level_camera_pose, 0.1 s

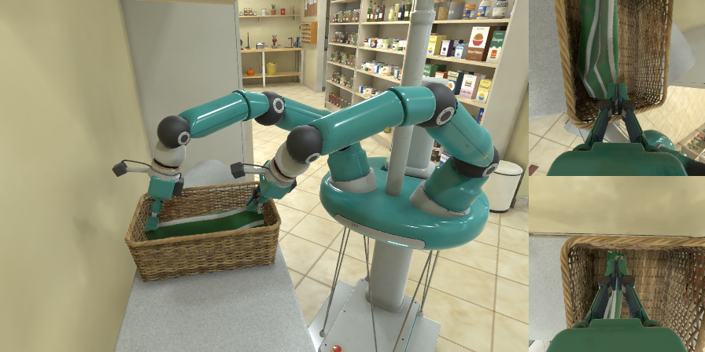R -282 422 633, -35 93 -9, -23 1 97, 2. L -38 393 657, -47 79 39, -9 -48 87, 2. Camera 1426, -1 43 90, 100 3 0
R430606408465593491477501597002 L491598414453579539491452587002

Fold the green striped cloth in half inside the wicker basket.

R428612414470595493478500598000 L489600417451576542491447585002
